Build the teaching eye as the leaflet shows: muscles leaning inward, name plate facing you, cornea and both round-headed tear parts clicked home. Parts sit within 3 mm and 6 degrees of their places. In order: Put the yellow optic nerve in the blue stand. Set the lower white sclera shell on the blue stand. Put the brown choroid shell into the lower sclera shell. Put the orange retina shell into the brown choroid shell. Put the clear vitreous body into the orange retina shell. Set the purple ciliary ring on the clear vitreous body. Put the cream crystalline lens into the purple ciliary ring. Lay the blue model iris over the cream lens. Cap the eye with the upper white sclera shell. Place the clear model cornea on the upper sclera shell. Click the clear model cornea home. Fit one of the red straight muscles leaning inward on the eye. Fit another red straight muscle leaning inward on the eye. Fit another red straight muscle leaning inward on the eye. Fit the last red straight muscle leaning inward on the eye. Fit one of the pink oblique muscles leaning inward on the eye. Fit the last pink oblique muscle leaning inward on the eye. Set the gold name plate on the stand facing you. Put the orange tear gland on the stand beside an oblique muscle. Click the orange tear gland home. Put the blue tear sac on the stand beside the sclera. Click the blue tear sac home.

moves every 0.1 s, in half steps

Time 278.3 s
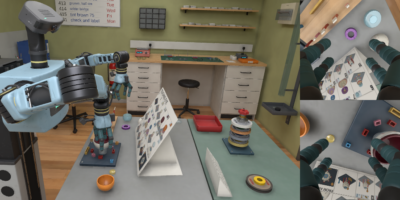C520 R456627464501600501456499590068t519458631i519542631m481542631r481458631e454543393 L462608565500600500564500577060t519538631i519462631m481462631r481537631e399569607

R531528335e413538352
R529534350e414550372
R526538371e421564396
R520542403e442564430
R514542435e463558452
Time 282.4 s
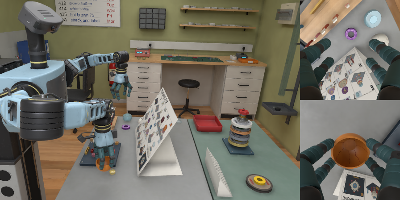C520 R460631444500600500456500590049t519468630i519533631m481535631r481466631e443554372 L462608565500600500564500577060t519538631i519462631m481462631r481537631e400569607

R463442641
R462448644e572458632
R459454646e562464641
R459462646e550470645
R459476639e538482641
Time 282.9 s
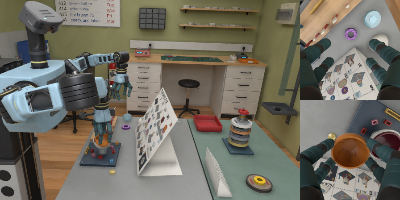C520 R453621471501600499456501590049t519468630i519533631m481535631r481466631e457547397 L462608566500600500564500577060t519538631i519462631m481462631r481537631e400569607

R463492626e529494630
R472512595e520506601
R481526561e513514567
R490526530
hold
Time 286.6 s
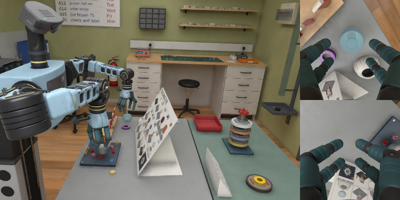C520 R457612436500600502443499582018t519482630i519516630m481517629r481483629e435551366 L468637585500600500564500577060t519538631i519462631m481462631r481537631e395573607

R523468314496484500500t500499501i500500501m500500501r500500501
R524468315496486500500t500498502i500504502m500503502r500496502
R521474329496488500500r500495502
R518482347497490499500i500504501
R513496381
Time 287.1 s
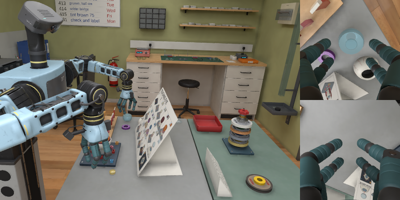C520 R462607404500600502436499577023t519480632i519519631m481519631r481480631e408564353 L468638585500600500564500577060t519538631i519462631m481462631r481537631e395573607

R510506414m500501500
R505510447496498500500
hold
hold
hold
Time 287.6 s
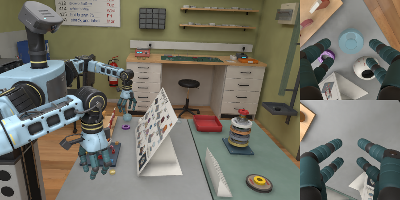C520 R464608395500600500435500576024t519480632i519520631m481520631r481480631e402568352 L468638585500600500564500577060t519538631i519462631m481462631r481537631e395573607

R499500498500500500500
hold
hold
L498514501
L498530504500498500500
L499544506
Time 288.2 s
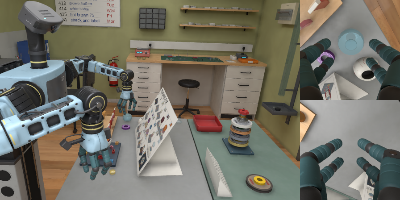C520 R464608395500600500435500576024t519480632i519520631m481520631r481480631e403568352 L468639585500600500564500577060t519538631i519462631m481462631r481537631e395573607

L498548504
L498542504
L498532501
L497520499
hold
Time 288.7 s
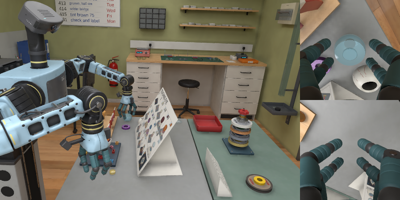C520 R464608395500600500435500576024t519480632i519520631m481520631r481480631e403568352 L468647586500600500564500577060t519538631i519462631m481462631r481537631e397573607

L497504499
Lt500495500i500505500m500505500r500495500
hold
Lt500495500i500505500m500505500r500495500
Lt500495500i500505500m500505500r500495500
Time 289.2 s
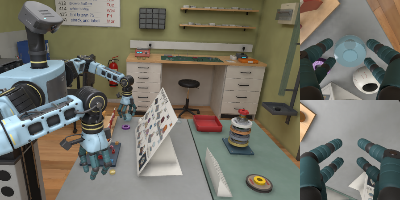C520 R464608395500600500435500576024t519480632i519520631m481520631r481480631e403568352 L468648586500600500564500577052t519534631i519465631m481466631r481534631e397573607

Lt500495500i500505500m500505500r500495500
Lt500495500i500505500m500505500r500495500
Lt500496500i500505500m500501500r500500501
Lt500500501i500501500m500501500r500499500
Lt500497500i500506499m500508499r500493499
Lt500492498i500512497m500514497r500486497
Lt500490497i500515496m500517496r500484496
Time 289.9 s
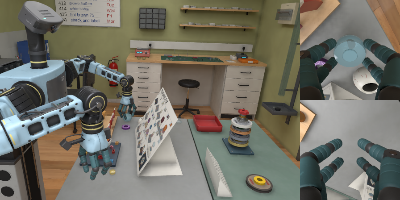C520 R464608395500600500435500576024t519480632i519520631m481520631r481480631e403568352 L468648586500600500564500577042t519529631i519470631m481470631r481530631e397573607

hold
Li500514497
hold
hold
L499482498
L498464497500502500500
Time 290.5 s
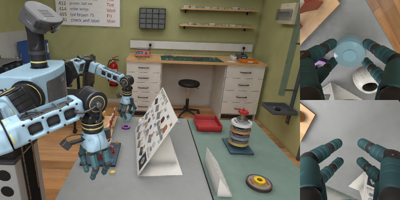C520 R464608395500600500435500576024t519480632i519520631m481520631r481480631e403568352 L468647586500600500564500577040t519527630i519472631m481470631r481529631e397573607

L498436489500508500500
L494416475500514500500
L491406444500522500500
L486410410500530500500
L482426380498538501500
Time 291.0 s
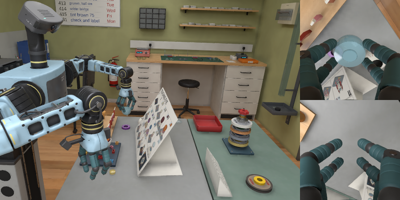C520 R464608395500600500435500576024t519480632i519520631m481520631r481480631e403568352 L467632577501600500572499569039t519527630i519472631m481470631r481529631e396572607

L479444360498542501500
L474460349498546501500
L472468345500550500500
L468472343498552501500
L467472344498554501500
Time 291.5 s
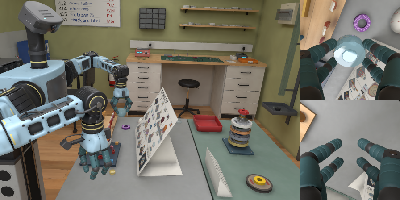C520 R464608395500600500435500576024t519480632i519520631m481520631r481480631e403568352 L463624548500600501590499543039t519527630i519472631m481470631r481529631e409566605

L464474343498554501500e621442453
L464476343498554501500e628438437
L462480345498554501500e631438419
L459484344498552501500e630444403
L457488343498548501500e627452386
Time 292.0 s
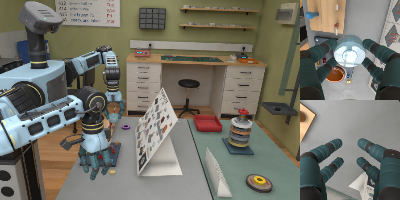C520 R464608395500600500435500576024t519480632i519520631m481520631r481480631e403568352 L457620519500600501600500510039t519527630i519472631m481470631r481529631e434555593

L455492344498546501500e618458372
L455500351497540502500e603470366
L459508365496534500500
L465520395496524500500
R497498502 L473526427496516500500
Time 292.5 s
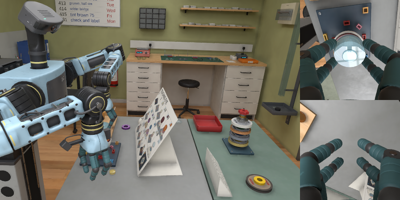C520 R464608395500600500435500576024t519480632i519520631m481520631r481480631e403568352 L450621493500600501599500486039t519527630i519472631m481470631r481529631e453549569

L485524460
hold
hold
hold
L497500499
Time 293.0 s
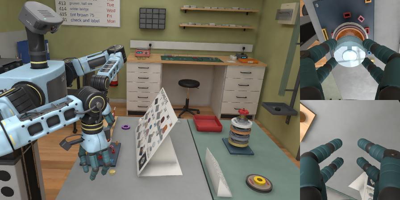C520 R464608395500600500435500576024t519480632i519520631m481520631r481480631e402568352 L449623490500600500599500484039t519527630i519472631m481470631r481529631e456550564

hold
hold
L498508501497500499500
L498518501496500500500
L498526501
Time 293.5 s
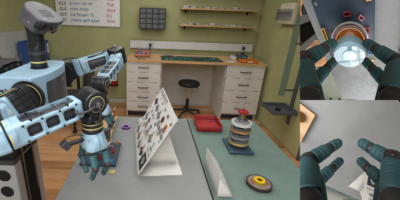C520 R464608395500600500435500576024t519480632i519520631m481520631r481480631e402568352 L449625489500600498599500484039t519527630i519472631m481470631r481529631e456551564

L499530503
L499530503
L499530503
L497526502
L497524502t500494499i500510498m500512497r500489497
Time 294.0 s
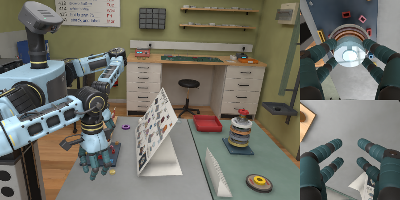C520 R464608395500600500435500576024t519480632i519520631m481520631r481480631e402568352 L449630489500600498599500484039t519527630i519472631m481470631r481529631e457554563

L497516502t500498499i500503499m500504499r500496499
Lt500501500i500499500m500499500r500501500
Lt500503500i500497500m500497500r500503500
Lt500505500i500495500m500495500r500505500
Li500496500
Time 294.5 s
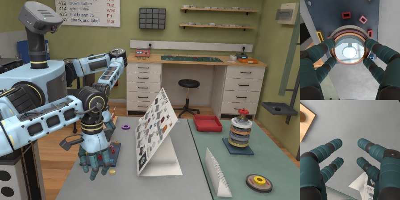C520 R464608395500600500435500576024t519480632i519520631m481520631r481480631e402568352 L449632489500600498599500484047t519532630i519468631m481467631r481533631e458555563

hold
Lt500502500m500499500
hold
Lt500501501i500499500
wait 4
L498500504i500499501
L499500506
hold
Lt500501500
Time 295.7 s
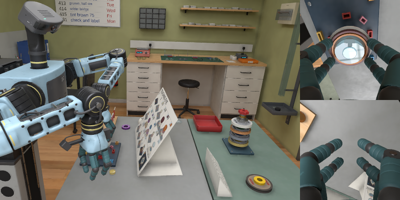C520 R464608395500600500435500576024t519480632i519520631m481520631r481480631e402568352 L449633490500600498599500484053t519535631i519465631m481465631r481535631e457555563

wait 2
Lt500502500i500499500m500498500r500502500
Lt500509502i500491502m500491502r500510502
Lt500520502i500480502m500480502r500520502
Lt500525500i500474500m500474500r500527500
Lt500521498i500477498m500477498r500523498
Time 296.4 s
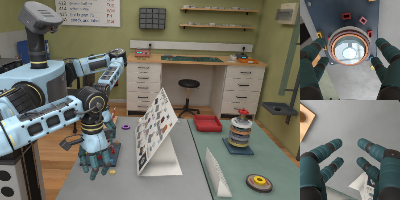C520 R464608395500600500435500576024t519480632i519520631m481520631r481480631e402568352 L449633490500600498599500484081t519550633i519452634m481453633r481547633e457555563

Lr500514498
hold
hold
hold
L499480503499502498500
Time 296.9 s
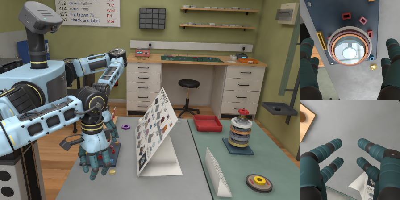C520 R464608395500600500435500576024t519480632i519520631m481520631r481480631e402568352 L449633490500600498599500484112t519566631i519434631m481434631r481566631e457555563

L500464507t499494500i500506500m500506500r500494500
L505458530499508498500t499488500i500512500m500512500r500488500
L513462558500514500500t500489500m500512500r500488500
L521474591500522500500t500489500i500510500m500511500r500489500
L527482612500528500500t500489500i500510500m500511500r500489500e427504609
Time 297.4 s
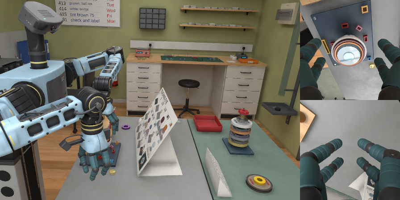C520 R464608395500600500435500576024t519480632i519520631m481520631r481480631e402568352 L451626498500600497597499476087t519551632i519447632m481448631r481552631e453553572

L530490625502534499500t500489496i500510499m500511496r500489496
L530494627502538499500t500490490i500510495m500511491r500489491
L531498634502542499500t500484482i500511488m500515484r500485484
L534500639503546498500t500487485i500516482m500515484r500485484
L534500639504548500500t500495494i500513485m500505493r500495493
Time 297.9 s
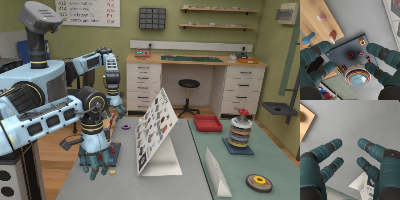C520 R464608395500600500435500576024t519480632i519520631m481520631r481480631e402568352 L458625523500600497587498451047t519530614i519466619m481469616r481531616e433557594

L535500636504548500500t500497497i500505494m500505495r500495495
L532502631504548500500t500500499i500499500m500500499r500500499
L531506629503546498500t500497498i500501501m500504498r500496498
L531520626503546498500t500501500i500501499m500499500r500500499
L531538622503544498500t500498499i500504498m500504499r500496499
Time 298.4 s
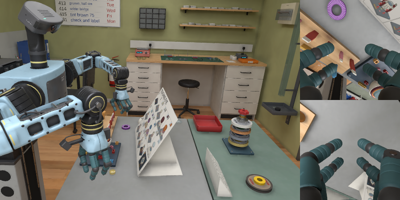C520 R464608395500600500435500576024t519480632i519520631m481520631r481480631e402568352 L464626548500600498568498427042t519529613i519470615m481471614r481529614e414565604

L525556605504540500500t500495498i500508496m500507497r500493497
L518568583504534500500t500493497i500510496m500510496r500491496
L512576556504528500500t500501500i500499498m500498499r500502499
L506578536503522498500i500496500
L503568520503516498500
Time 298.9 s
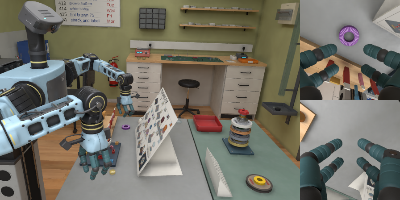C520 R464608395500600500435500576024t519480632i519520631m481520631r481480631e402568352 L468640561499600499552500414037t519527612i519474612m481473612r481527612e407569606

L499554510502512499500t500502501
L498534504
hold
L498506501
hold
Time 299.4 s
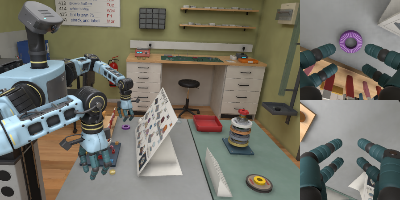C520 R464608395500600500435500576024t519480632i519520631m481520631r481480631e402568352 L468645562500600500548500412039t519528613i519472612m481472612r481528612e408570606

hold
hold
hold
hold
L499498498
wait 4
L500520500
L500542500
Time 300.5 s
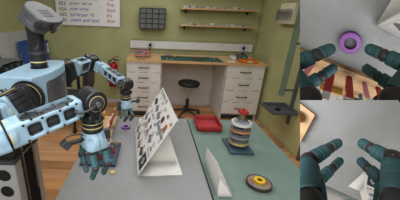C520 R464608395500600500435500576024t519480632i519520631m481520631r481480631e402568352 L468646562500600500548500412039t519528613i519472612m481472612r481528612e409570605

L502564499499500498500
L502574499
L500566500
L498552501
L498530501
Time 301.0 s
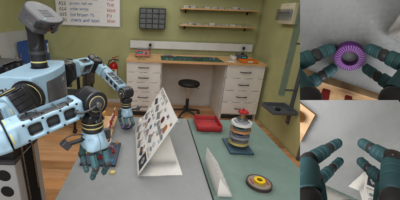C520 R464608395500600500435500576024t519480632i519520631m481520631r481480631e402568352 L469659562500600500548500412039t519528613i519472612m481472612r481528612e413571604

hold
L497506499
Lt500498498i500503498m500503498r500497498
hold
Lt500497498i500503498m500503498r500497498
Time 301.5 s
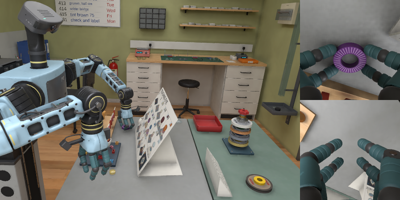C520 R464608395500600500435500576024t519480632i519520631m481520631r481480631e402568352 L469659562500600500548500412036t519526611i519474611m481474610r481526611e413572604

Lt500497499i500503499m500504499r500501500
Lt500496499i500499500m500500501r500501500
Li500499500m500499500
Lt500500499i500503499m500502499r500497499
Lt500499499i500506498m500505498r500494498
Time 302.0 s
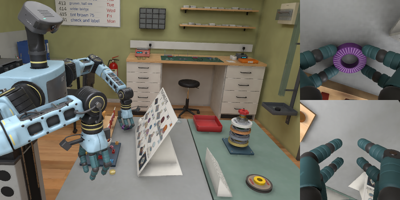C520 R464608395500600500435500576024t519480632i519520631m481520631r481480631e402568352 L469660562500600500548499413033t519524610i519475610m481475610r481525610e414572604

Lr500495498
Li500504498
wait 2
L498492501
L498484501
L498474501
L497464499
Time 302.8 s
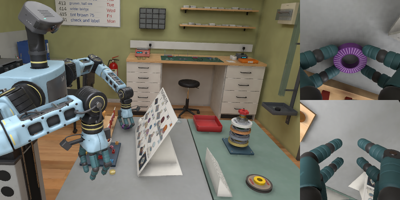C520 R464608395500600500435500576024t519480632i519520631m481520631r481480631e402568352 L469658562500600499548499412031t519524609i519476609m481476609r481525610e413572604

L497446495i500503499
L494426487
L491406470
L486392450
L478396422e520476495
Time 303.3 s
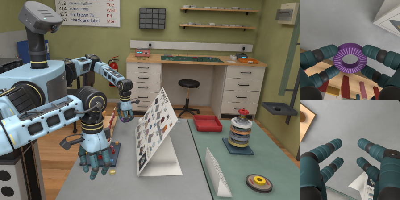C520 R464608395500600500435500576024t519480632i519520631m481520631r481480631e402568352 L468646559501600499548499413031t519524609i519476609m481476609r481525610e410570605

L470410399e545468486
L463436379
L460458367
L457474362
L456482358
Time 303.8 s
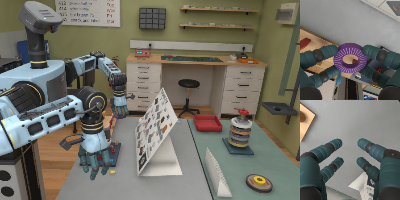C520 R464608395500600500435500576024t519480632i519520631m481520631r481480631e402568352 L462631536501600500548500412031t519524609i519476609m481476609r481525610e422564601

L455486356
L454490354e626468403
L453492353e622472389
L454494354e613474378
L457498362
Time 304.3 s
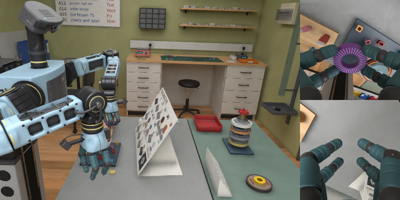C520 R464608395500600500435500576024t519480632i519520631m481520631r481480631e402568352 L454629509501600501548500412031t519524609i519476609m481476609r481525610e446558583

L461502376
L469510401
L477516429
L484514458
hold
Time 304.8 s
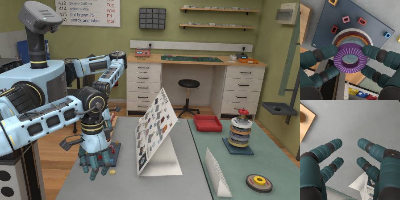C520 R464608395500600500435500576024t519480632i519520631m481520631r481480631e402568352 L449631491500600501548500412031t519524609i519476609m481476609r481525610e458558564

hold
L497500499497500499500
L498500501
hold
hold
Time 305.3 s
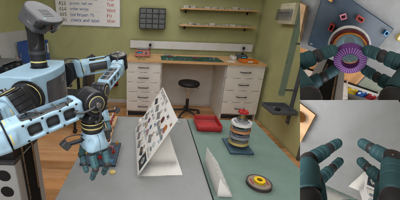C520 R464608395500600500435500576024t519480632i519520631m481520631r481480631e402568352 L449631489501600499548499412031t519524609i519476609m481476609r481525610e458559563

L498504501
L499508503
L499516503
L499520503
L499520503
